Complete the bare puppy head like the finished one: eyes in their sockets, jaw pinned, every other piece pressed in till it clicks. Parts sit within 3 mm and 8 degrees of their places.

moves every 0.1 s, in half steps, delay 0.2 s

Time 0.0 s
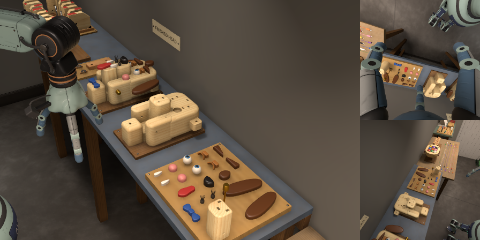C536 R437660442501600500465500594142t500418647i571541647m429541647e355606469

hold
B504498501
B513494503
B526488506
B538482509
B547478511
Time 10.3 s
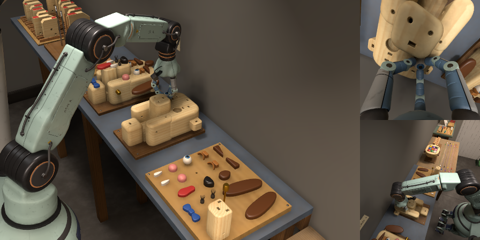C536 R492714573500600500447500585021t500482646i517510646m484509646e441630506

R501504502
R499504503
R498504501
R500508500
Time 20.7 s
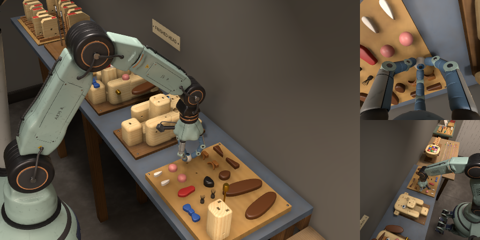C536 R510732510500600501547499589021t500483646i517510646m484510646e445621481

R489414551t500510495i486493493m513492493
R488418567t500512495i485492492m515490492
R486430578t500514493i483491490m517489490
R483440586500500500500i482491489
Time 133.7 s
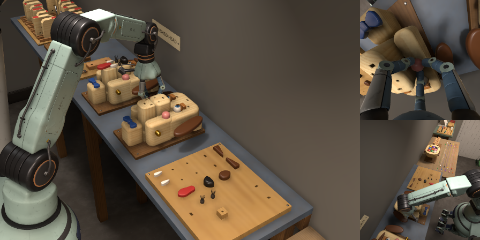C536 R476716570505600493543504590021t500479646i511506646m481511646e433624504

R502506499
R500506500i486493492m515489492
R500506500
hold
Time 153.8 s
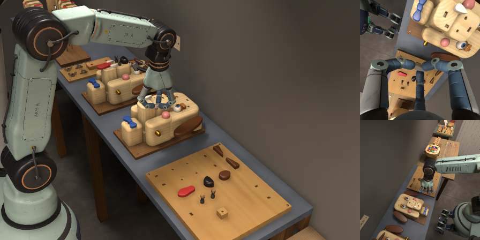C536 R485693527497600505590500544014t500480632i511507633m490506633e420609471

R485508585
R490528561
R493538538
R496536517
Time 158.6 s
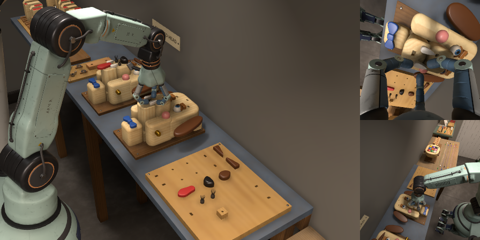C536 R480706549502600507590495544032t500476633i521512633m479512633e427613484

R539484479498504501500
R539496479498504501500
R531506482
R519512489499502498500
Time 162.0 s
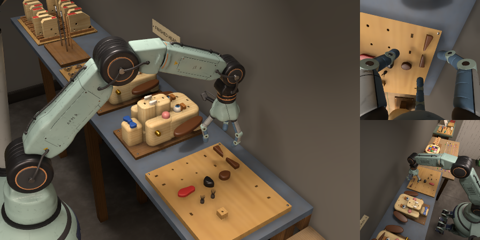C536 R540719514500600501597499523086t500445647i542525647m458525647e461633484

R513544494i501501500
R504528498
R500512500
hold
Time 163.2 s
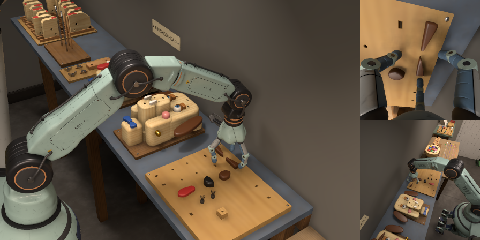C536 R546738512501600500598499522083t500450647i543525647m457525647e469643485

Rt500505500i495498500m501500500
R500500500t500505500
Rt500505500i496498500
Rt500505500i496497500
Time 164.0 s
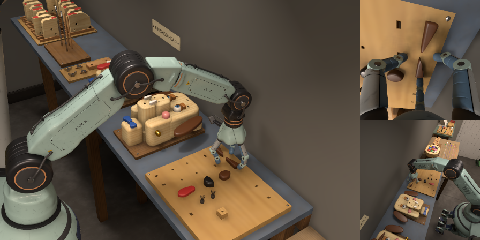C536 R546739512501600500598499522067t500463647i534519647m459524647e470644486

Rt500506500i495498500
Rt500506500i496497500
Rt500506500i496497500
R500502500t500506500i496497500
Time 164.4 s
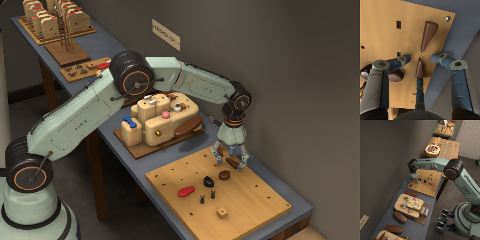C536 R546739512501600500598499522058t500470647i529517647m459524647e470644486

R500504500t500506500i495497500
Rt500506500i495497500
Rt500506500i495497500
Rt500506500i495497500
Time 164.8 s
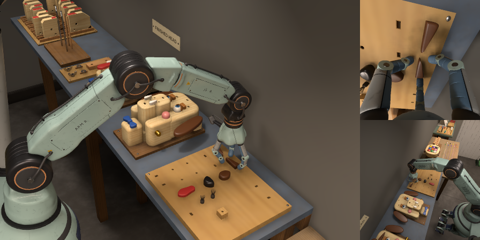C536 R546739512501600500598499522049t500477647i524514647m459524647e470644486

Rt500506500i495497500
Rt500506500i495497500
Rt500506500i495497500
Rt500506500i495497500
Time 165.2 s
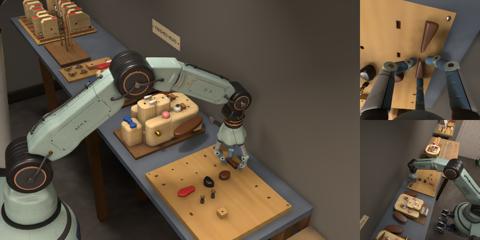C536 R546739512501600500598499522040t500484647i518510647m459524647e470644486

Ri495497500
Rt500500499i495497500
R500502500i495497500
R500504500i497498500m501500500
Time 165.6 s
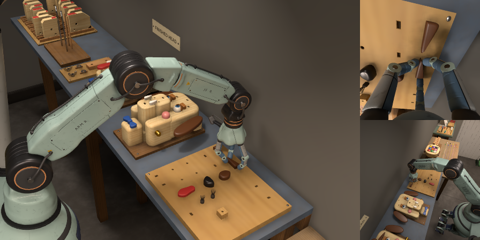C536 R546739512501600500598499522033t500489648i513507647m459524647e470644486

Rt500508497i494497496m507496499
Rt500513495i489494493m513492498
Rt500516493i485491490m519489496
Rt500513494i487492492m516490497
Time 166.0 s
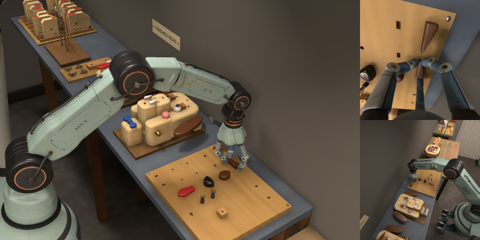C536 R546739512501600500598499522031t500489646i510506647m459524647e470644486

Rt500513493i485490490m518489496
hold
R501494502
R501482502
R499464503t500509496i490492494m512492498
R496448506t500510495i489491492m514491497
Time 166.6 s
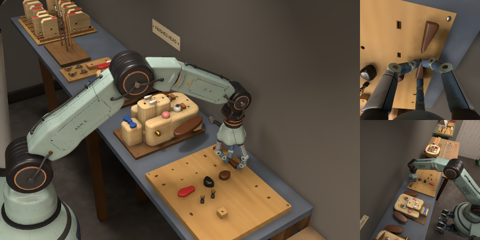C536 R546738512501600500598499522029t500491646i510507646m460523646e470644486

R488432516t500509496i490492494m512492498
R477420532
R466420548
R459424560
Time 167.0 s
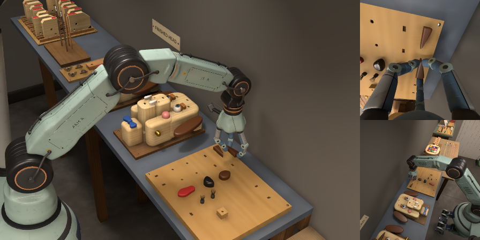C536 R544726514501600500598499522029t500491647i510506646m460523646e466639485

R453434567501502502500
R450444570t500510495i489491493m513492498
R445450574t500509495i490492493m512493498
R444456577
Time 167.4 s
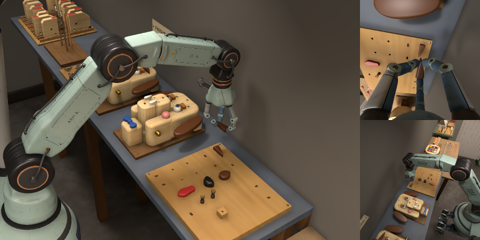C536 R534710528501600500598499521029t500491647i510506647m460523646e459633489

R442462578
R442468582m512492498
R440474583i491492494
R439482584
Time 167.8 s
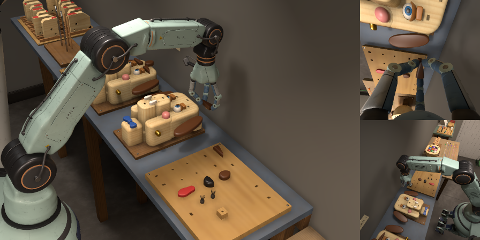C536 R522700545500600500598500521029t500491646i510506646m460523646e453631494

R439490586
R439498586
R443512580i490491493m513492497
R446524572t500509496i491492494m512492498
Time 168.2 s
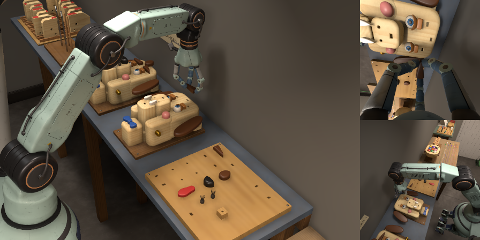C536 R509697564500600500598500521029t500491646i510506646m460523646e448632502

R462534552
R477538532
R489534516
R497526503
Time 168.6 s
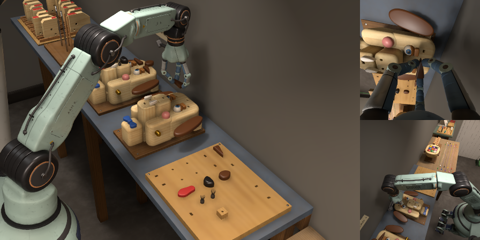C536 R499703578500600500598500521029t500490647i510506646m460523646e445636510

R499516498i491492494
hold
hold
hold
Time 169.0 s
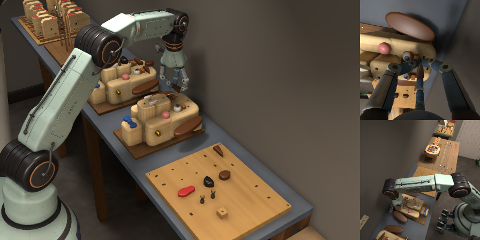C536 R498707579500600500598500521029t500490647i510506646m460523646e445637512

R500512511501496497500
R501526522503492492500
R501534517
R500532509501496497500
R501522502
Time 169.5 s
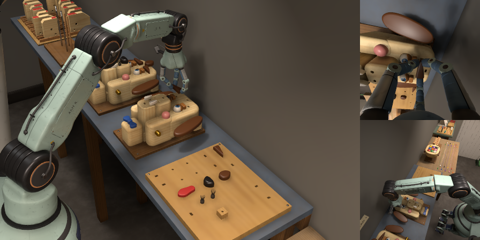C536 R498710582503600502597497524029t500490647i510506646m460523646e445637513

R502510499
R502504499
R499504503
R497504503
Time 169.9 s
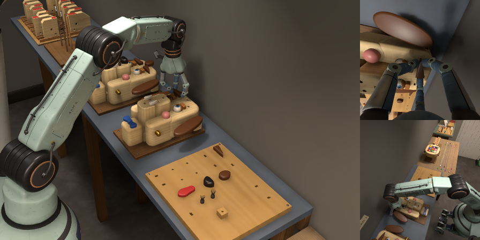C536 R499715583504600502597496526029t500490647i510506646m460523646e445638513

R497504503
R497506499t499510495i490491493m514491497
Rt499512494i488490492m515490497
R501506497t499513493i486489490m516490496
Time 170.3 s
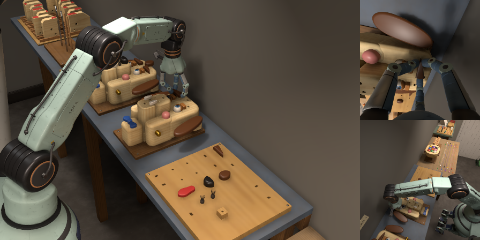C536 R499715583504600502597496525029t500490647i510506646m460523646e445639514

R504508498
R503510501i486489491
R501512502t499513493i486490491m515491497
hold
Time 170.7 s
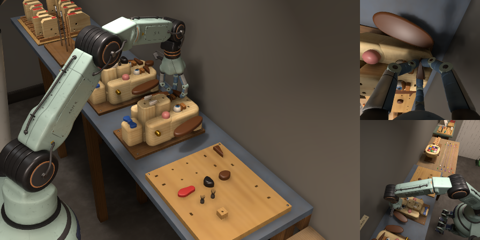C536 R498716583504600502597496526028t500490647i511505646m461521646e445638513

hold
Rt500510495i490492494m511494498
R503508501t500503499i496497499m504498500
Rt500499500i501501500m499500500
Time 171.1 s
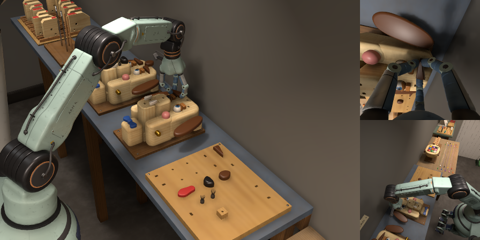C536 R498716582504600502597495525028t500490647i511505646m461521646e445638514

Rt500497500i503502500m497502500
R503502501t500495499i504503499m495503500
Rt500477499i521513500m486509501
R500490500t500464499i531518500m478514501
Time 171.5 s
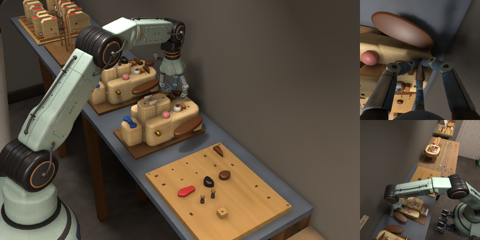C536 R498717583504600502597496526032t500488647i512506646m460522646e445639514

R500478500t500467500i528517501
R504462494i517510500m491506500
R511450484500498500500t500492500i508505500m499501499
R524448465500490500500i503502500m504498500
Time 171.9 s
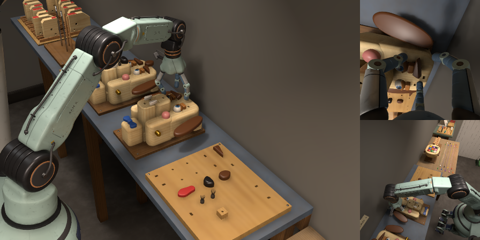C536 R499715583504600502597496526087t500456647i537521647m441534647e445638513

R539454446498484501500m506497500
R551464427498480501500m508496500
R557478420498476501500m509495500
R560490417498476501500m509495500
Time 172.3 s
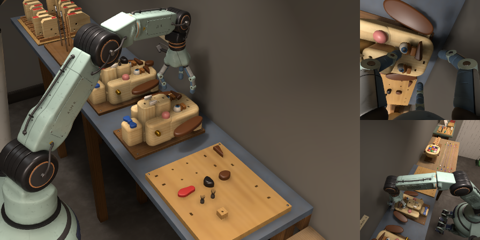C536 R504704575504600502595496532097t500449647i544525647m442534647e446634508

R559502415498476501500m509495500
R559512415498476501500
R558520418498476501500
R559528420498476501500
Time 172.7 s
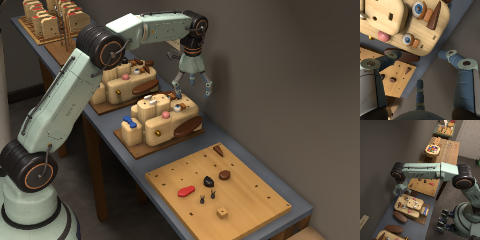C536 R516701557503600502587497549090t500448647i544525647m452528647e449631499

R555534421498478501500
R554544424498476501500
R551552427498476501500
R545560434498478501500
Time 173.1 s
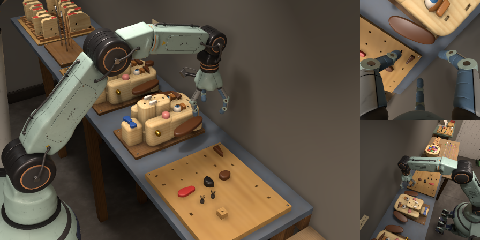C536 R528707538501600502577498564087t500448647i544525647m455526647e455632493

R540568443497478499500
R529568461499484498500
R514564478500492500500
R505548491
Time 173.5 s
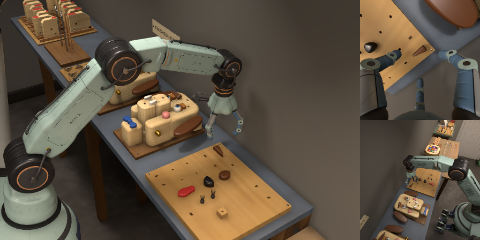C536 R539720524500600501564499577087t500448647i544525647m455526647e462636489

R501530497
R500512500499500498500
R500504500
hold
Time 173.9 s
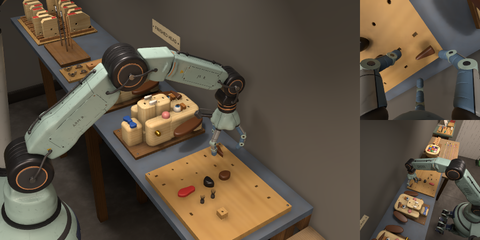C536 R541731521500600501561499579087t500448647i544525647m455526647e466640488

hold
R498512501
R498524501
R498528501
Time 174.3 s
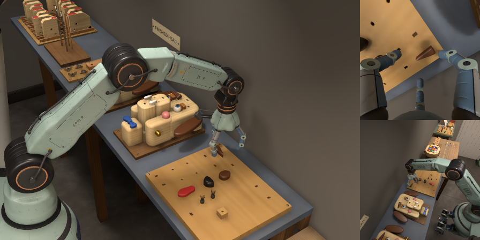C536 R541732521501600500561499579087t500448647i544525647m455526647e465640488

R500526500501500502500t500504500i496498500m504497500
R500520500
R500512500t500505500i496498500m504497500
Rt500505500i496498500m504498500
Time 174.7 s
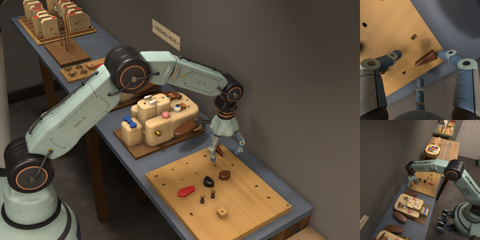C536 R540738521500600501561499579084t500450647i543525647m457525647e467642489

R500502500t500505500i496498500m504498500
Rt500505500i499500500m504498500
Rt500505500i501500500m504498500
Rt500505500m505497500
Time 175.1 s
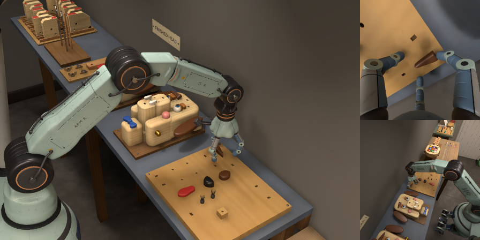C536 R540739521500600501561499579074t500456647i540523647m461522647e467642489

Rt500505500
Rt500505500m505497500
Rt500505500m505497500
Rt500505500m505497500
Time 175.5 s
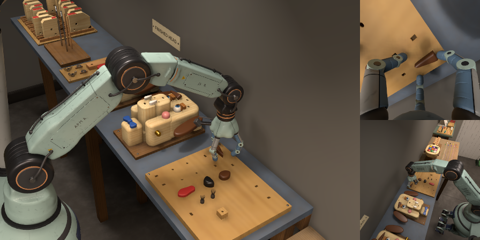C536 R540739521500600501561499579068t500462647i541524647m466520647e467642489

Rt500505500m505497500
Rt500505500m505497500
Rt500505500m505497500
R500502500t500505500m505497500
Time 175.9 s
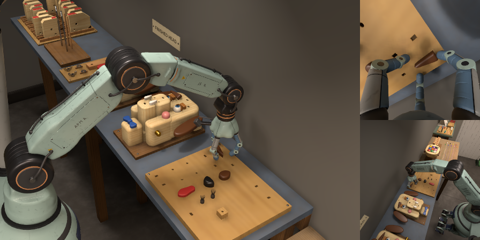C536 R540739521500600501561499579059t500468647i542524647m472516647e467642489

Rt500505500m505497500
R500502500t500505500m505497500
Rt500505500m505497500
Rt500505500m505497500
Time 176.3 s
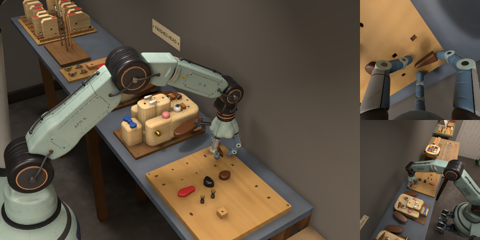C536 R540739521500600501561499579051t500474647i542524647m477513647e467642489

Rt500505500m505497500
Rt500505500m505497500
Rt500505500m505497500
Rt500505500m505497500
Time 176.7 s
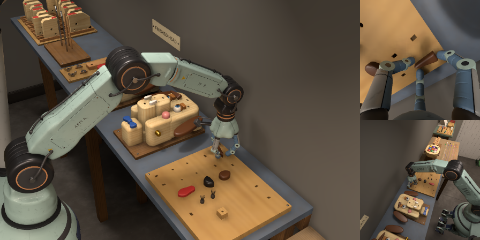C536 R540739521500600501561499579043t500480647i542524647m483510647e467642489

Rt500505500m505497500
R499502498t500505500m505497500
Rt500505500m505497500
R500502500t500505500m505497500
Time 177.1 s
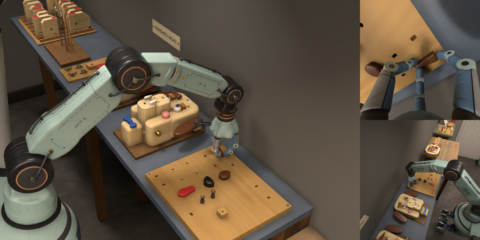C536 R540739521500600501561499579035t500486647i542524647m488507647e467642489

R500504500t500503499i496498500m504498498
Rt500507495i489494498m510494493
Rt500512492i482490496m515491489
Rt500513493i481489496m516490489
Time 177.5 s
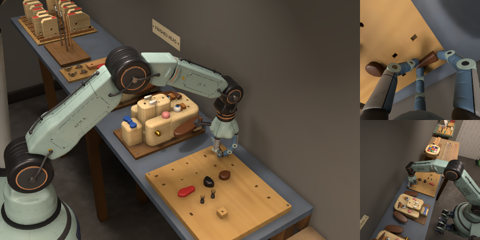C536 R540739520500600501561499579031t500488647i542524647m491506648e467642489

Rt500512494
R500500500
R500494500
R500482500
R499462503
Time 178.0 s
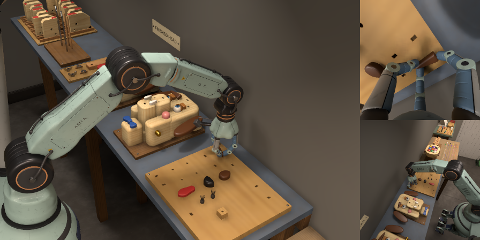C536 R540739521500600501561499579029t500489646i540523646m492505646e467642489

R496444506
R490424517
R478414529
R469412544
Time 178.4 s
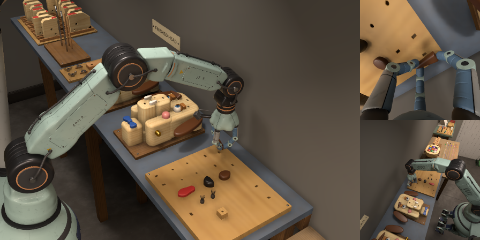C536 R540730522500600501561499579029t500489646i540523646m492505646e465640489

R463416556
R456428563
R450438570
R446450576
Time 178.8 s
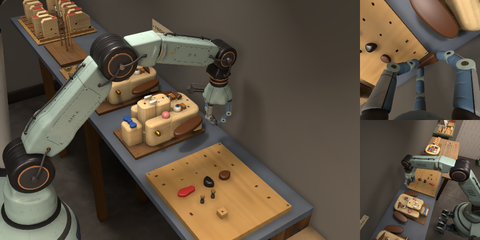C536 R532711532500600501561499579029t500489646i540523646m492505646e459634490

R443460580
R445478579
R451498572
R465520550
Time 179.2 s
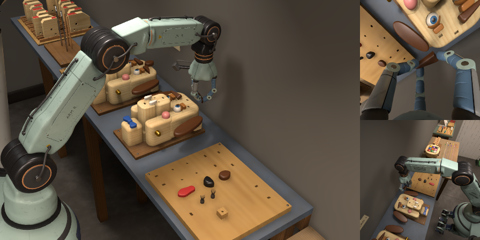C536 R520700549500600501561499579029t500489646i540523646m492505646e452632496

R479530531
R490532513
R497528503
R500516500
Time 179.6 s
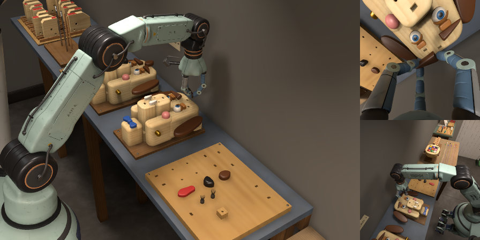C536 R514705559500600501561500579029t500489646i540523646m492505646e450633501

hold
hold
R499514498501500497500
R497528499503500497500
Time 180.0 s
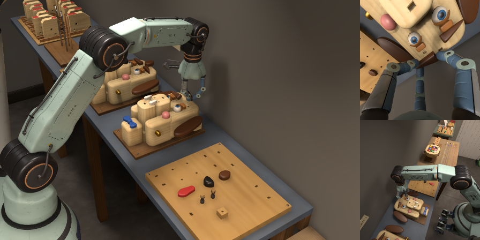C536 R514707559500600501561499579029t500489646i540523646m492505646e450633502

R497534499
R500532500502500499500
R502522499502500499500
R501510497
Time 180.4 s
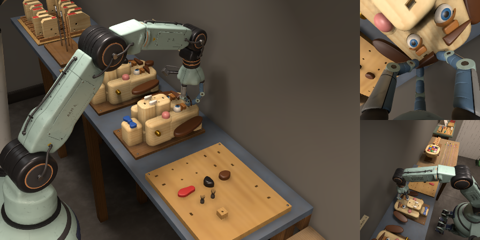C536 R513713559501600502561498579029t500489646i540523646m492505646e450633501

R500504500
R502502504
R500504504
R496504502
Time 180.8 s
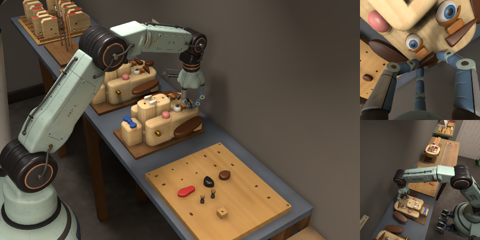C536 R514716559502600503561497579029t500489646i540523646m492505646e450633501

R495504498
R498502496
R501504497
R504506498
